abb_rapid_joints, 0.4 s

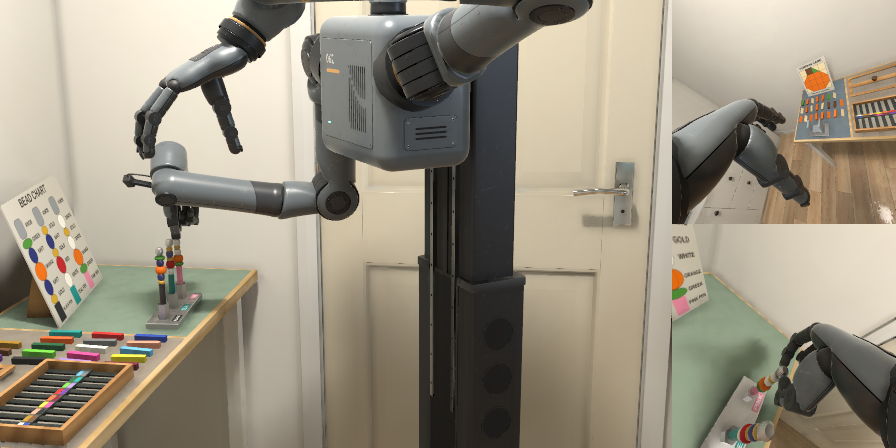R joints -11 11 11 109 -28 -109 97, 325 -508 153, 0 -7 -100, -47 -88 6, 5, tips 16 30 108, 25 59 109, 6 45 63, -14 43 56. L joints 74 118 -61 128 -87 56 -143, 464 274 471, 6 -1 -100, -100 0 -6, 96, tips 17 13 122, 29 -106 123, 6 -107 125, -18 -107 121. Torso joints 804. Base. Camera 723 1416 639, -36 -90 -23, -93 38 -2
T_ROB_R: MoveAbsJ [-10.8,11.3,11.3,109.3,-27.8,-108.6,97.4], vmax, fine, tool0;
T_ROB_R: g_MoveTo 5.3;
T_ROB_R: Set_thumb [15.8,30.1,107.6];
T_ROB_R: Set_index [25.0,58.7,109.2];
T_ROB_R: Set_middle [5.6,45.0,63.1];
T_ROB_R: Set_ring [-13.5,42.6,56.5];
T_ROB_L: MoveAbsJ [73.6,117.8,-60.6,127.6,-86.7,55.6,-143.1], vmax, fine, tool0;
T_ROB_L: g_MoveTo 96.0;
T_ROB_L: Set_thumb [16.9,12.6,122.0];
T_ROB_L: Set_index [29.1,-106.0,123.5];
T_ROB_L: Set_middle [5.6,-106.9,124.6];
T_ROB_L: Set_ring [-18.0,-107.0,121.0];
Set_torso [803.7];
Set_base [0.0,0.0,0.0];

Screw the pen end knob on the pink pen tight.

T_ROB_R: MoveAbsJ [-10.8,11.4,11.3,109.2,-27.6,-108.5,97.2], vmax, fine, tool0;
T_ROB_R: g_MoveTo 13.2;
T_ROB_R: Set_thumb [16.8,25.7,107.6];
T_ROB_R: Set_index [26.1,65.3,109.1];
T_ROB_R: Set_middle [5.6,45.0,69.1];
T_ROB_R: Set_ring [-13.5,41.6,61.5];
T_ROB_L: MoveAbsJ [73.6,117.9,-60.6,127.7,-86.6,55.5,-143.2], vmax, fine, tool0;
Set_base [0.0,-0.3,0.0];
